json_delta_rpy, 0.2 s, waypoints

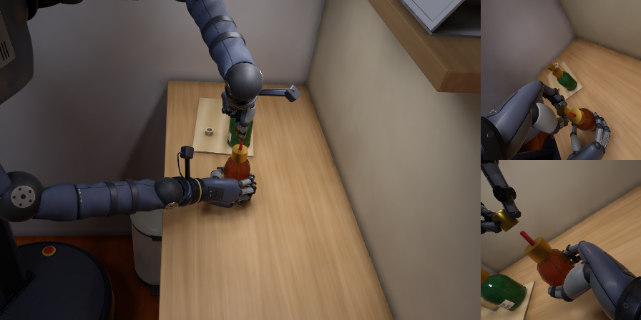R 592 244 60, -1 94 -34, 100 1 0, 59, tips 15 9 124, 21 82 125, 4 84 125, -12 84 121, -28 80 110. L 589 241 208, -1 0 -100, 34 -94 0, 16, tips 15 -31 124, 24 -62 125, 6 -63 125, -10 -42 56, -22 -42 51. Base. Camera 843 -598 865, -21 73 -65, 92 37 11

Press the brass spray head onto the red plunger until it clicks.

{"right": {"position": {"x": -0.3, "y": 0.4, "z": 0.0}, "rotation": {"roll": 0.0, "pitch": 0.1, "yaw": 0.0}, "grip": 0.46, "thumb": {"thumb_x": 1.6, "thumb_y": 39.4, "thumb_z": -8.9}, "index": {"index_x": -1.1, "index_y": -20.1, "index_z": -3.1}, "middle": {"middle_x": 0.4, "middle_y": -13.1, "middle_z": -2.3}, "ring": {"ring_x": 0.2, "ring_y": -5.1, "ring_z": -0.6}, "little": {"little_x": 0.0, "little_y": -0.2, "little_z": 0.0}}, "left": {"position": {"x": 0.8, "y": 0.3, "z": -3.2}, "rotation": {"roll": -0.2, "pitch": -0.4, "yaw": -0.1}, "grip": 0.01, "thumb": {"thumb_x": 1.1, "thumb_y": -16.6, "thumb_z": -5.0}, "index": {"index_x": -1.9, "index_y": 9.2, "index_z": -2.8}, "middle": {"middle_x": 0.5, "middle_y": 8.1, "middle_z": -3.1}, "ring": {"ring_x": -0.2, "ring_y": -0.2, "ring_z": -0.1}, "little": {"little_x": 0.4, "little_y": 0.0, "little_z": -0.2}}, "base": {"forward": 0.1, "left": 0.0, "turn_left": 0.0}}
